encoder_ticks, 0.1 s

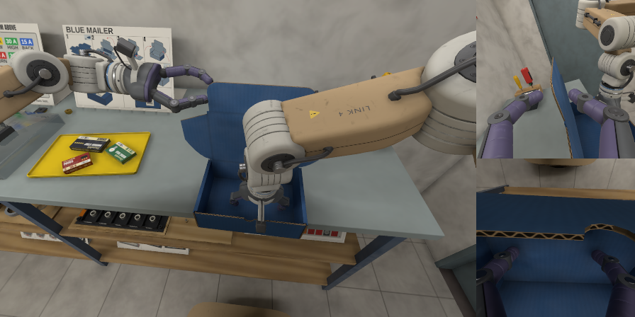R joints 104 -11 -111 92 -69 -3 103, 382 -12 868, 26 0 -97, 1 100 0, 100, tips 0 -59 146, 0 58 146. L joints 78 47 -67 82 -35 52 140, 475 120 1135, 1 -100 -8, -97 1 -26, 34, tips 0 26 146, 0 -25 147. Torso joints 475. Base. Head 6 47. Camera 100 11 1344, 68 7 -73, 11 -99 0
3230,1925,783,3095,1260,2009,3222,100,0,-59,146,0,58,146,2934,2580,1291,2981,1653,2636,3641,34,0,26,146,0,-25,147,475,0,0,2048,2117,2583

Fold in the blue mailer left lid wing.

3218,1922,773,3087,1268,2001,3217,100,0,-57,147,0,60,147,2920,2552,1308,3004,1662,2583,3658,34,0,25,146,0,-25,147,475,0,0,2048,2118,2582
